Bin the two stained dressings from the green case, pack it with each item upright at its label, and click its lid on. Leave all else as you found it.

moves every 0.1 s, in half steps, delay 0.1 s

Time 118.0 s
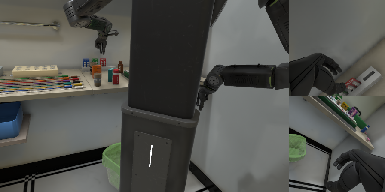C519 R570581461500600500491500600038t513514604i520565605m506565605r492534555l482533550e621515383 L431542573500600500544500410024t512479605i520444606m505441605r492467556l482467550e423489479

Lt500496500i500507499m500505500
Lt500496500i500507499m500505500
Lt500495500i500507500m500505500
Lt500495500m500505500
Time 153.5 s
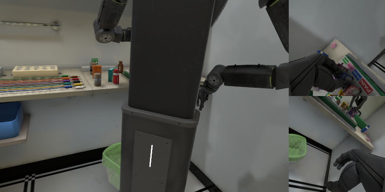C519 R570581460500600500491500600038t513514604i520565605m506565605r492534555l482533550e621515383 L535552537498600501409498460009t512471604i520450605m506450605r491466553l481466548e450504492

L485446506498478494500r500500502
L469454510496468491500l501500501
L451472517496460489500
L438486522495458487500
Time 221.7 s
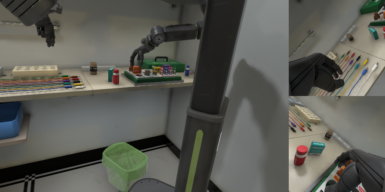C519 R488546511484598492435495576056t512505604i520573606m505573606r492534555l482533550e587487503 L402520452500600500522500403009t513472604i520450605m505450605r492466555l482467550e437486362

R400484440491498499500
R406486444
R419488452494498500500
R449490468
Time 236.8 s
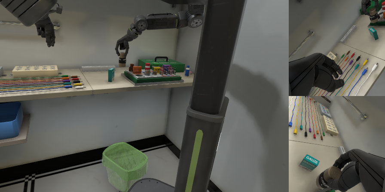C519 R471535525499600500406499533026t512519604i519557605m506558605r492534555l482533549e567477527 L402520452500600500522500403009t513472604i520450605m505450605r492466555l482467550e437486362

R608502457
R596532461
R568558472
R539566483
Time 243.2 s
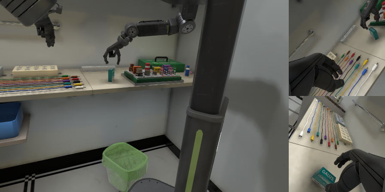C519 R456546513500600500401500511049t512509605i520570606m506570605r492533556l482532550e553487523 L402520452500600500522500403009t513472604i520450605m505450605r492466555l482467550e437486362

hold
hold
hold
hold
R502500499
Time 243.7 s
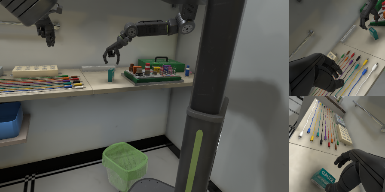C519 R456546513500600500401500511049t512509605i520570606m506570605r492533556l482532550e552488523 L402520452500600500522500403009t513472604i520450605m505450605r492466555l482467550e437486362

R502502499
hold
hold
hold
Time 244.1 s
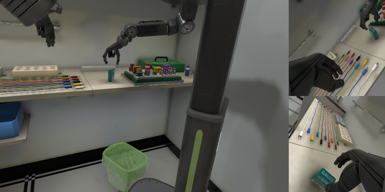C519 R456546513500600500401500511049t512509605i520570606m506570605r492533556l482532550e552488523 L402520452500600500522500403009t513472604i520450605m505450605r492466555l482467550e437486362

R500518500500502500500t500504500i500498500m500497500
R498538501500504500500t500509500i500492500m500492500
R497554499t500512500i500488500m500488500
R499552498t500511500i500488500m500488500
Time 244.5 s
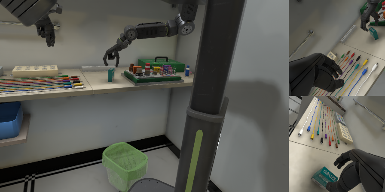C519 R456550514500600499401500512039t512514605i520566606m506565605r492533556l482532550e552489522 L402520452500600500522500403009t513472604i520450605m505450605r492466555l482467550e437486362

R501536497t500511500i500488500m500488500
R502516499t501503499i500497499m500498499
Rt501500500i500497500m500499500
Rt500502499i500497499m500498499
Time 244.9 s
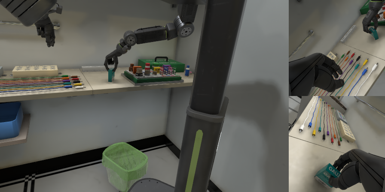C519 R455556514500600500401500513020t513523604i520555605m506555605r492533556l482532550e551492519 L402520452500600500522500403009t513472604i520450605m505450605r492466555l482467550e437486362

Rt500507498i499494499m500495499r500501498l500500499
Rt501512497i499493498m499494498r500500497l500500498
Rt501512497
Rr500500498l501500498
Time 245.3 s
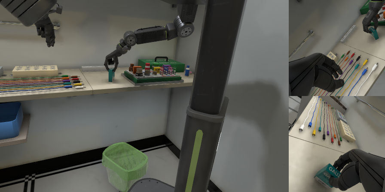C519 R456556514500600500401500513017t512524604i520553605m505553605r492534554l482533549e551492519 L402520452500600500522500403009t513472604i520450605m505450605r492466555l482467550e437486362

Rr500500498l501500498
Rr500500498
Rr500500498l500500498
R502494499500502500500
R502472499500508500500r500500498l500500498
R507446502500514500500
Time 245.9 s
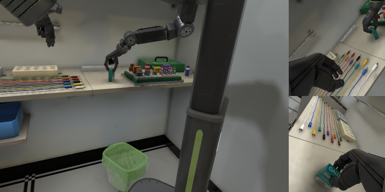C519 R456556514500600500401500513017t512524604i520553605m505553605r492534551l483533546e551492519 L402520452500600500522500403009t513472604i520450605m505450605r492466555l482467550e437486362

R523422508500524500500e525480516
R541412517500534500500r499501498l500501499e539472519
R564416527502540499500
R582426535502542499500
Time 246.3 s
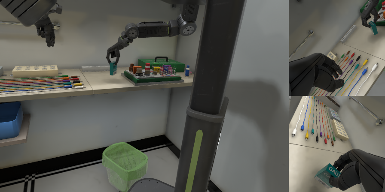C519 R459545515500600500403500526017t512524604i520553605m505553605r492534549l482533544e555489521 L402520452500600500522500403009t513472604i520450605m505450605r492466555l482467550e437486362

R597442542500540500500
R605454545500538500500r500501499l500501499
R609460548499536498500
R609464548499536498500
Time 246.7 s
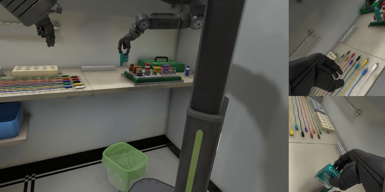C519 R474533523499600500413500549017t512524604i520553605m505553605r491534548l482534544e569478525 L402520452500600500522500403009t513472604i520450605m505450605r492466555l482467550e437486362

R606466547501538497500
R602472542502536499500e557398508
R592488538502538499500e563456476
R584510534499540498500
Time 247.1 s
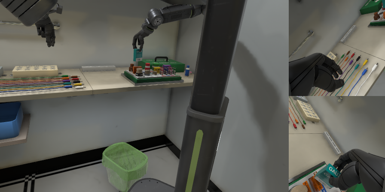C519 R493527531500600500426500567017t512524604i520553605m505553605r492535547l482535543e581459529 L402520452500600500522500403009t513472604i520450605m505450605r492466555l482467550e437486362

R572542530501544497500
R554568522501542497500
R530582512502536499500
R512582504500528500500
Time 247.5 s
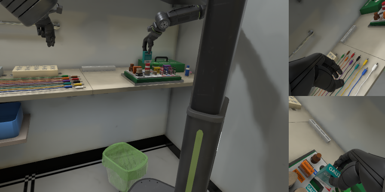C519 R505533537500600500445500584017t512524604i520553605m505553605r492535547l482535543e590463521 L402520452500600500522500403009t513472604i520450605m505450605r492466555l482467550e437486362

R504556499500516500500
R503528497
R503506497
hold
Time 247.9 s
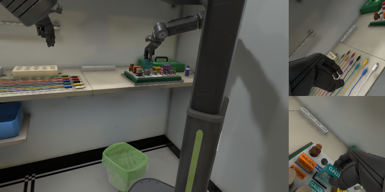C519 R507544538500600500456500590017t512524604i520553605m505553605r492535547l482535543e589473516 L402520452500600500522500403009t513472604i520450605m505450605r492466555l482467550e437486362

hold
hold
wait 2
R501496497
hold
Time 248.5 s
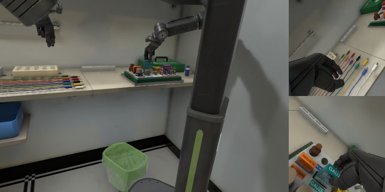C519 R507544538500600500456500590017t512524604i520553605m505553605r492535547l482535543e589473515 L402520452500600500522500403009t513472604i520450605m505450605r492466555l482467550e437486362

hold
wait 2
R499502498501502502500
R498504501501504504500
R500508500
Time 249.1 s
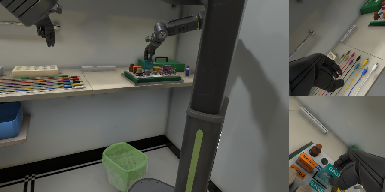C519 R507544538500600500456500590017t512524604i520553605m505553605r492535547l482535543e589473515 L402520452500600500522500403009t513472604i520450605m505450605r492466555l482467550e437486362

R499508498
R501510497
R501512497
R502512499
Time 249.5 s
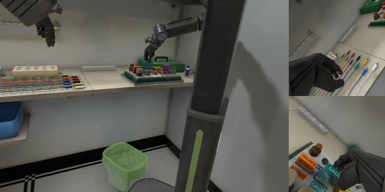C519 R507546538499600500458499591017t512524604i520553605m505553605r492535547l482535543e589475514 L402520452500600500522500403009t513472604i520450605m505450605r492466555l482467550e437486362

R501512497
R501512497
R501512497
R502512499
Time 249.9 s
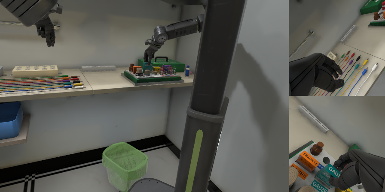C519 R507548538499600500458499591017t512524604i520553605m505553605r492535547l482535543e588477513 L402520452500600500522500403009t513472604i520450605m505450605r492466555l482467550e437486362

R500510500e494502502
R499510498
R501512497
R501512497
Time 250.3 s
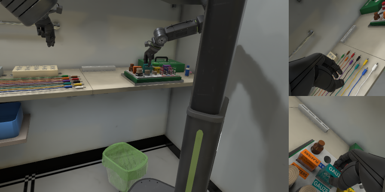C519 R506551538499600500458499591017t512524604i520553605m505553605r492535547l482535543e588478513 L402520452500600500522500403009t513472604i520450605m505450605r492466555l482467550e437486362

R501512497
R501512497
R502512499
R502512499
